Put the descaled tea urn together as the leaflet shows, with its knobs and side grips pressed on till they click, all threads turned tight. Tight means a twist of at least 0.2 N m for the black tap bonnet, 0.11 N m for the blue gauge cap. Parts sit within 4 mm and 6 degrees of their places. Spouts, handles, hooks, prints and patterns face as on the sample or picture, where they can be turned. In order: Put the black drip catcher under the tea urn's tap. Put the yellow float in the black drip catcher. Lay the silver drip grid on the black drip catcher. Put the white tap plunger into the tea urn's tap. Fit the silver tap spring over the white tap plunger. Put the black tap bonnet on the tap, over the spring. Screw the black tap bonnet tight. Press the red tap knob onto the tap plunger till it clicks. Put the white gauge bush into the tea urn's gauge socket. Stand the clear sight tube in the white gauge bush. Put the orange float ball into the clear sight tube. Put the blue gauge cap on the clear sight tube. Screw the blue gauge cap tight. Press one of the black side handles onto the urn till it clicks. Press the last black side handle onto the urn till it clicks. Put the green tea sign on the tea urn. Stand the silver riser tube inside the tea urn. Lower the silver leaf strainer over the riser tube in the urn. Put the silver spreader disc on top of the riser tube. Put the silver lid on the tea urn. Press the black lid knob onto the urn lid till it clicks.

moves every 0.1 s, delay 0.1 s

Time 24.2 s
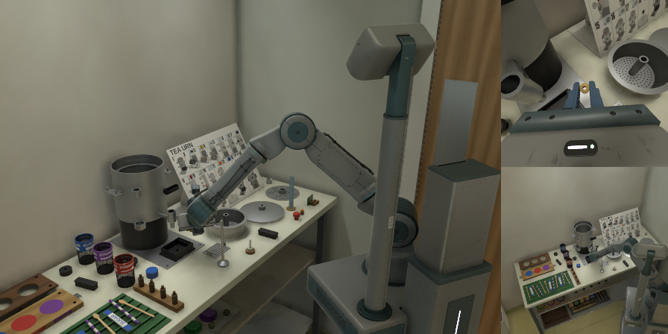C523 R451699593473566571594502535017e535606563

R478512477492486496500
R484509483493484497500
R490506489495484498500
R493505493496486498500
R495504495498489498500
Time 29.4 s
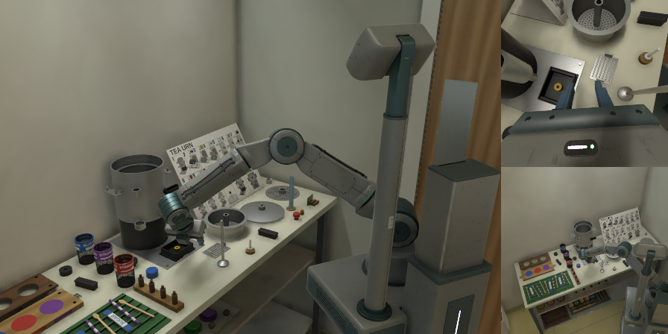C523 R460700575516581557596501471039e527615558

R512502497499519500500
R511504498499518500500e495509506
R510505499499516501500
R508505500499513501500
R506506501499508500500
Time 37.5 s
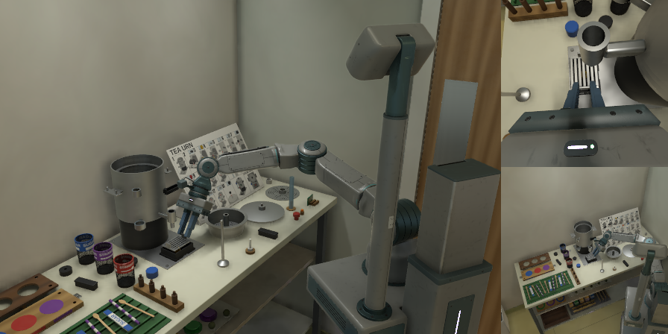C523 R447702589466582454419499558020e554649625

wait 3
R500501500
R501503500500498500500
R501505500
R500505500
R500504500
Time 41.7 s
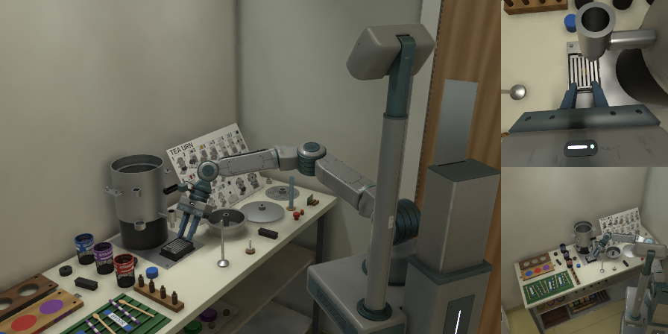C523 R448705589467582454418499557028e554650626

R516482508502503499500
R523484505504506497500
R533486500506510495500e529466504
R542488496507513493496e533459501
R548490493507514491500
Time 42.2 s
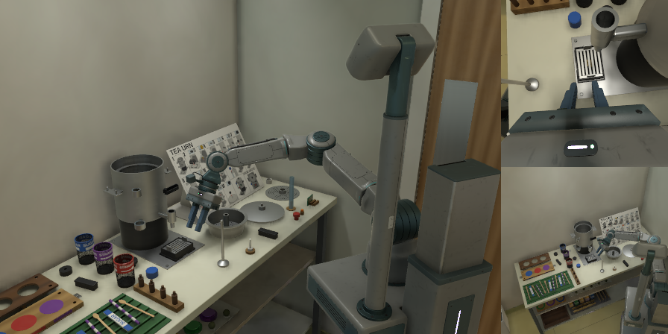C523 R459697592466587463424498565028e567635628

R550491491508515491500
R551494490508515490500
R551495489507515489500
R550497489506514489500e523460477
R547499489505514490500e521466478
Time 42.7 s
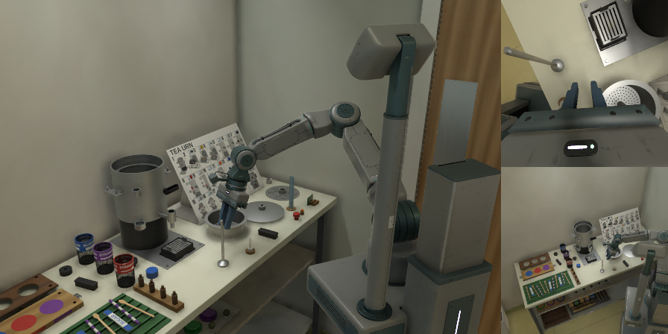C523 R486693588474595484444499583024e582609619

R541502489504512491500
R532506491503509493500
R519510494
R509511496500501498500
R503508498
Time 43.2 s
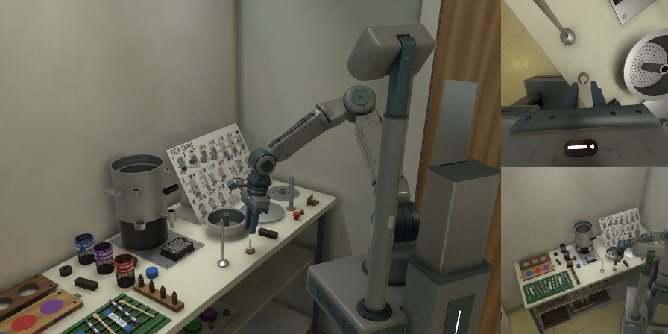C523 R502696584483598493458499591024e587600612

hold
R500500500500500500500
hold
hold
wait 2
R498507500
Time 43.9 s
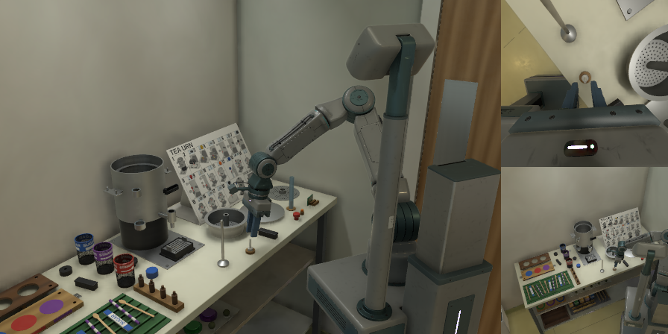C523 R503698584484598493458499591024e587600612

R497514500
R497517499
R498515499
R498511499
R499506499
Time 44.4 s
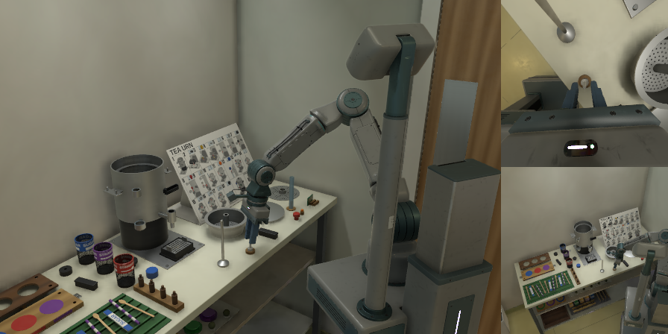C523 R501705583484598493458499591024e582603613

R500503500
hold
R500500500
R500499500500500500476
hold
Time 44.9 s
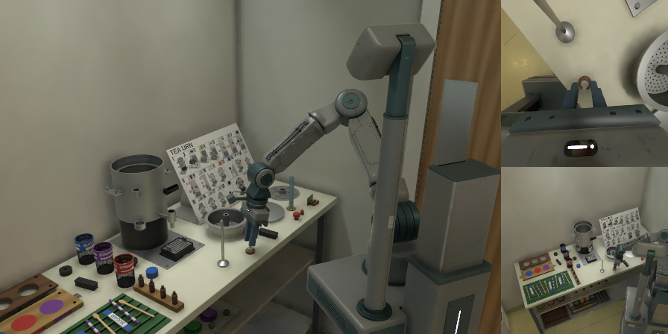C523 R501706583484598493458499591015e582603613

hold
R500500500
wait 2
R499492500
R496483500500501500500e505497499
R489476501500505500500e501495496
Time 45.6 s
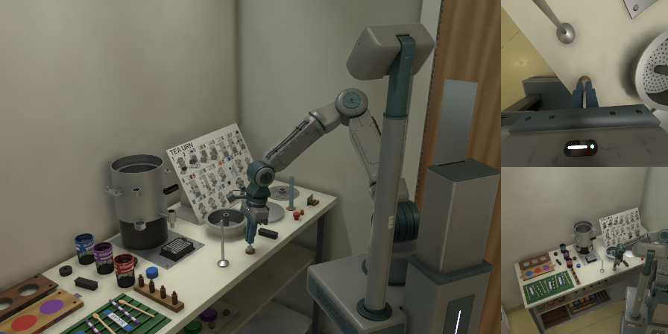C523 R501702583483598493459499591005e583602613

R480474501500509500500e493494492
R468471502500513500500e484494488
R460469502500516500500e477496486
R456469503500517500500e472498485
R454470503500518500500e469500485
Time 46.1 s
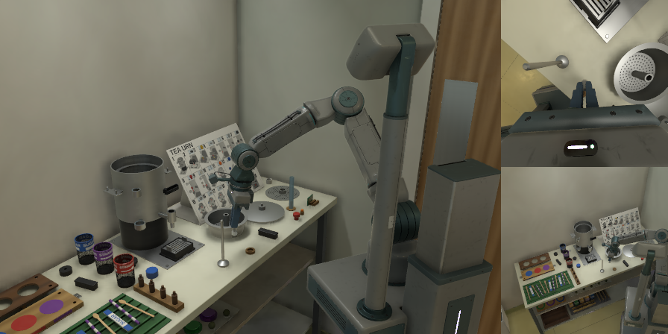C523 R486689584483598496478500598005e577600609

R453471503500518500500e467503485
R453472503501518501500e465506484
R452473503501518501500
R452473503500518500500
R453476502500517500500
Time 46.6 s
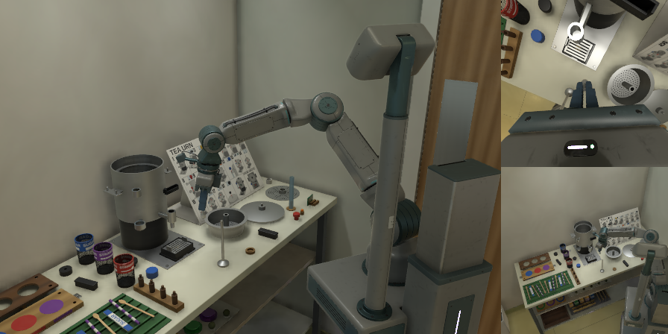C523 R459672584483598502514500599005e555604597

R455478502501516501500
R461484502501513501500
R468490502501510501500
R478499502500506501500
R487504501
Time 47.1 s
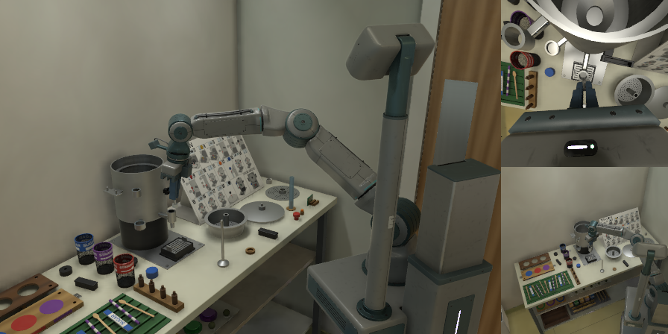C523 R441665584483598506535500594005e538613587

R495505501
hold
hold
hold
hold
hold
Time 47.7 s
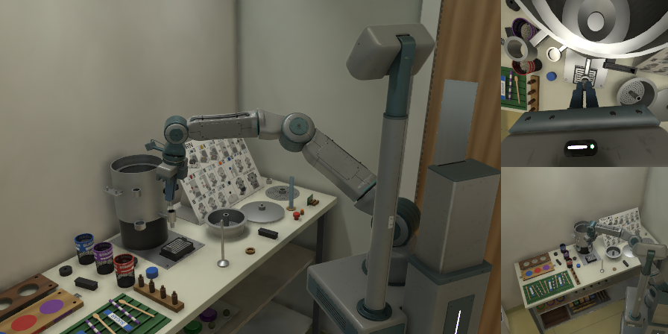C523 R439667584482598506535500594005e537614586

hold
R500501500
R500503501
R500505501
R501506500
R501505500
R500503500
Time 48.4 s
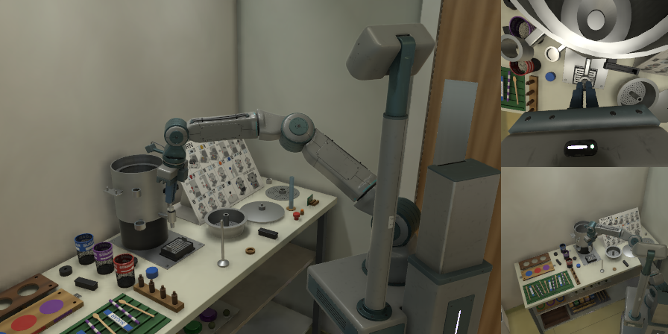C523 R440669584483598506535500594005e537614587

R500502500
R500502500
R500503500
R500505500e499504503
R501506500e499504504
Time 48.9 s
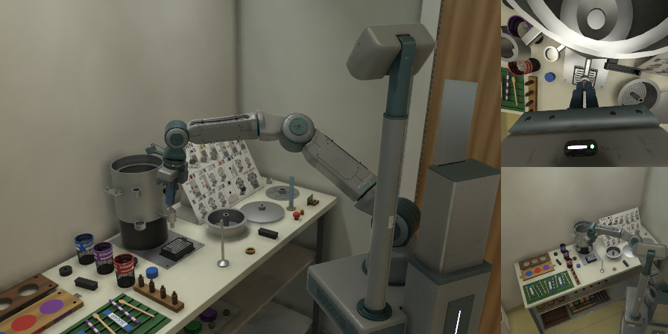C523 R439671584482598506535500594005e537615588

R501506500e500502503
R500504499
R500505500
R500506500
R500506500
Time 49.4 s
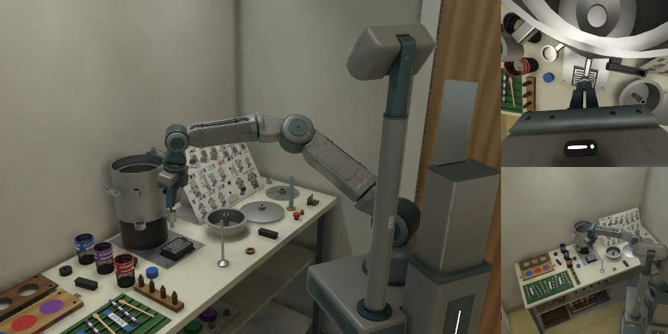C523 R439674584483598506535500594005e537616589

R500505500
R501505500
hold
R500501500
hold
hold
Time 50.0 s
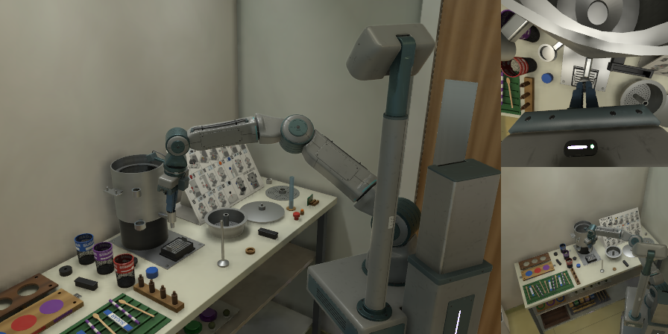C523 R439676584482598506535500594005e537616589

hold
R501501500500500500510
R501501500500500500509
hold
hold
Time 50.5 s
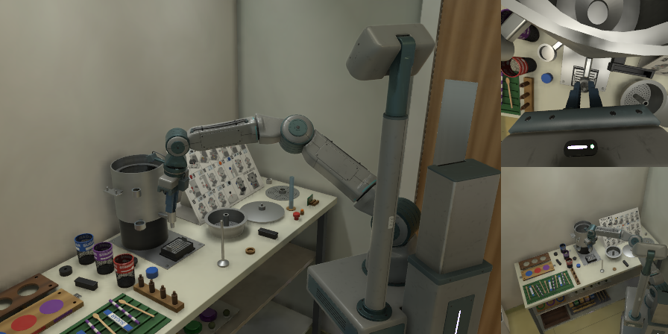C523 R440676584483598506535500594014e537616589

hold
R500499500
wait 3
B499500502
B494500510
R500500500 B487500522
R500499498 B480499536
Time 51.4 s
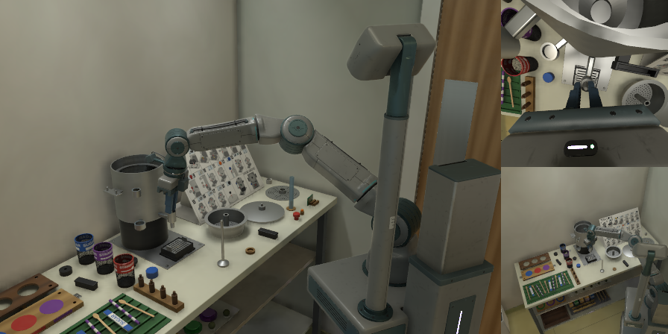C523 R440676581483598507534499594017e537616586

B474499548
R496500468 B468498562
R497499484498499500500 B504500494
hold
R497500491497499501505
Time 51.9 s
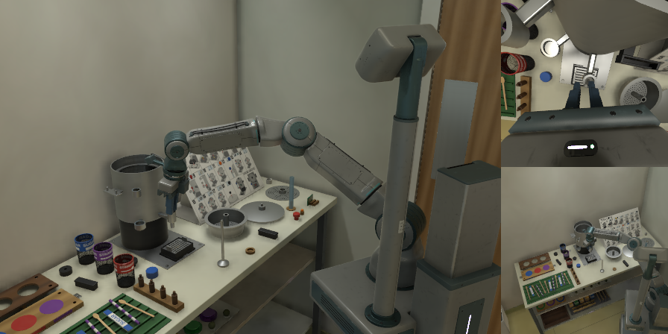C523 R440675581483598514535493593015e537616581

hold
hold
hold
hold
hold
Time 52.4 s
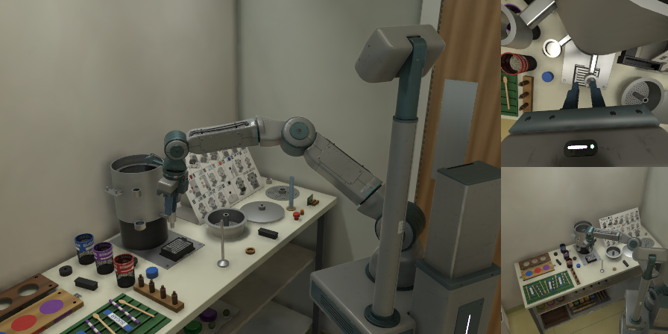C523 R440675580483598512534494594021e538616582

hold
hold
R500500500500500500500
hold
hold
hold
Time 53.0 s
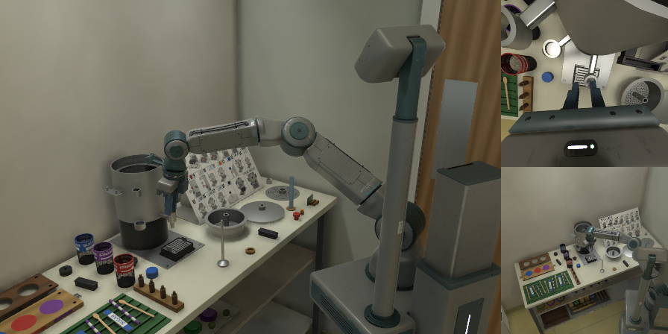C523 R440675580483598512534494594021e537616582

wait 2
R500500501499500500500
R500500503498500500500
R500500505498500500500
R500500506498500500500
R499500505498500500500
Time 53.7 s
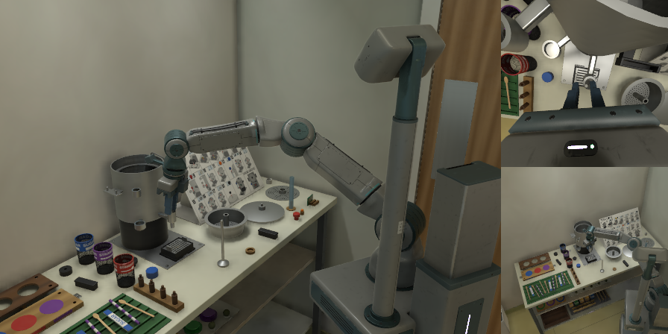C523 R440675582483598510534496594020e537617583

R499501505497500500500
R500501505
R500500504498500500500
R500499502
hold
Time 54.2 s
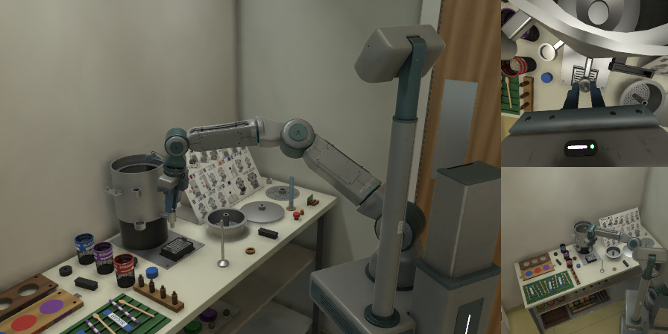C523 R440676584483598506534500594020e537619584

hold
R500500499
hold
hold
hold
R502491499
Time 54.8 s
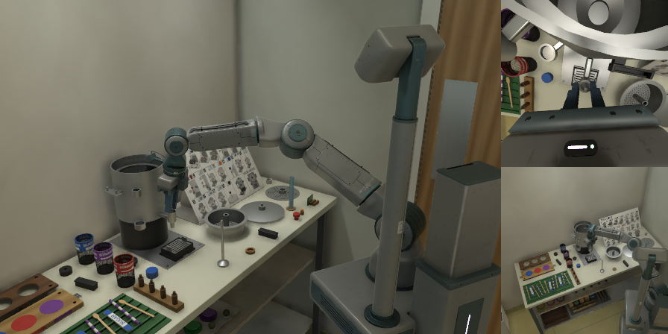C523 R439676584483598506534500594020e537619584

R503484498
R506483496
R508488495
R510487493
R512482491
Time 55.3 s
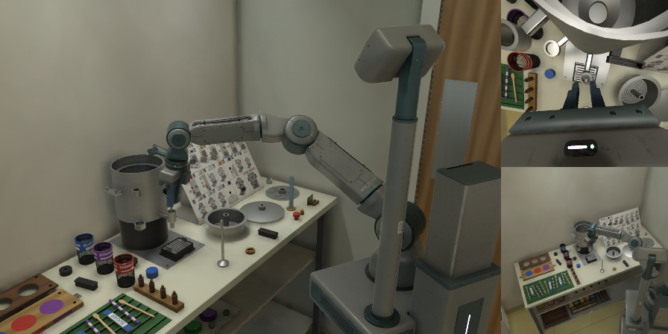C523 R443669582483598506534500594020e540614583

R513479489
R513477490
R510481493
R507486495
R504494497
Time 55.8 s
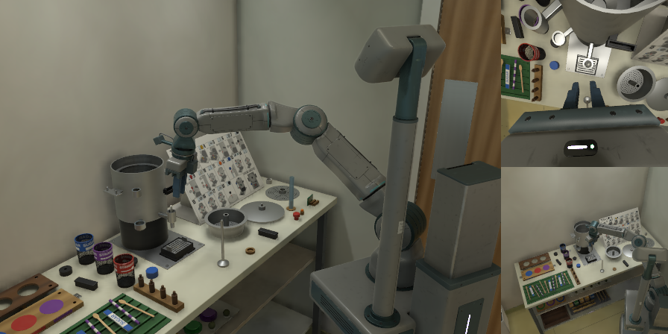C523 R448659578483598506534500594020e546607582

hold
R500500501
hold
B500500501
B497500506
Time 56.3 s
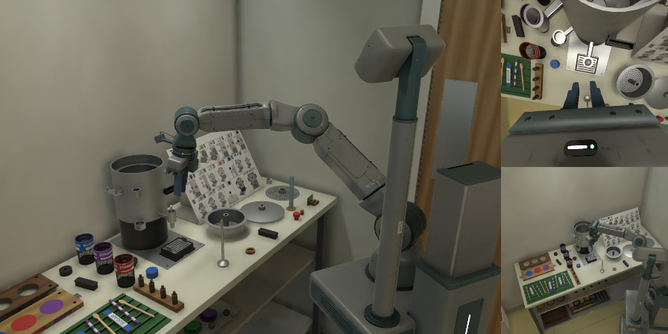C523 R449658578483598506534500594020e546606582

B492500516
B486500528
R500499497 B481499541
B476499551
B471498559
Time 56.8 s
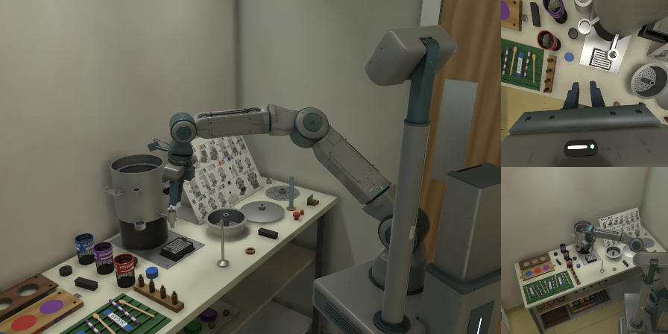C523 R448658552483598504523500597020e544606567

R501499499 B467498565
R501499499 B464498572
B461497576
B459497581
B459497582
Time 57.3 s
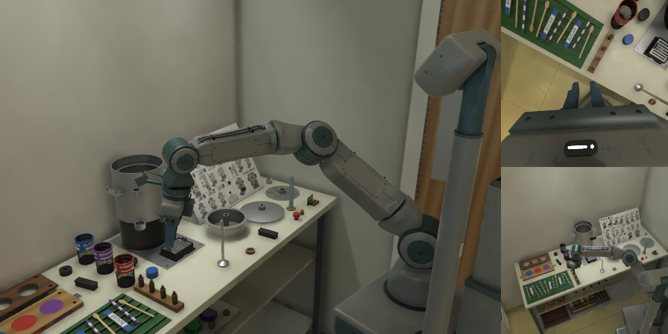C523 R458658492482598499497500600020e547606531

B459497582
R500500500 B460497580
B461497577
B464497572
R500500502 B467497565
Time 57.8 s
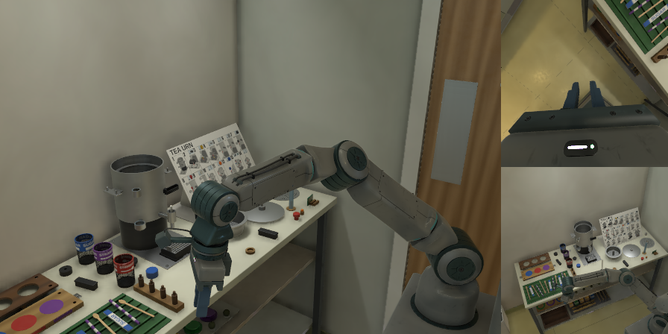C523 R486658431483598494469500595020e560606494

B471498556
B476498546
R499499502 B481499536
B486499527
R499500502 B491499516
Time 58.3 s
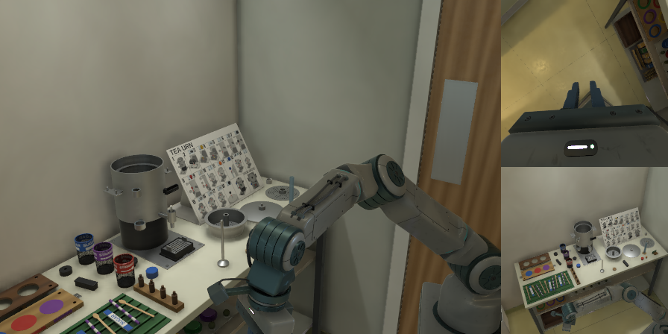C523 R510658402484598492454500589020e572606476

R499500502 B498499507
B506499501
B516499498
B527499497
B537499497
